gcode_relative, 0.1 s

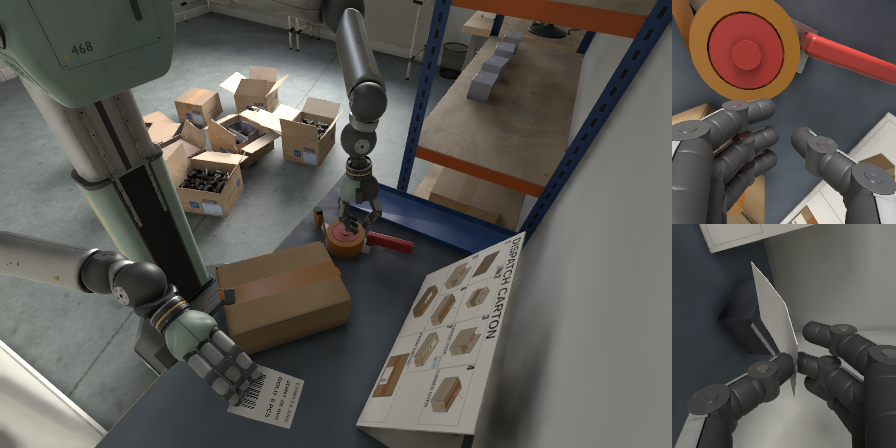R 633 -235 187, 93 0 -38, 37 -12 92, 0, tips 0 0 141, 23 23 146, 0 13 144, -23 23 147. L 568 226 138, 13 -3 -99, 85 52 10, 9, tips 0 15 145, 23 -16 146, 0 -12 147, -23 -11 147. Base. Camera 860 -330 776, -38 58 -72, 82 58 4

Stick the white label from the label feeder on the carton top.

T1 G91 G1 X-6.6 Y7.3 Z2.8 A0.9 B0.8 C-0.5 S0.0
T2 G91 G1 X-1.6 Y-4.7 Z1.8 A0.4 B0.0 C-5.4 S0.0
T2 M100 (thumb) 0.0 -1.4 0.0
T2 M100 (index) 0.0 1.1 0.0
T2 M100 (middle) 0.0 1.4 0.0
T2 M100 (ring) 0.0 2.4 0.0
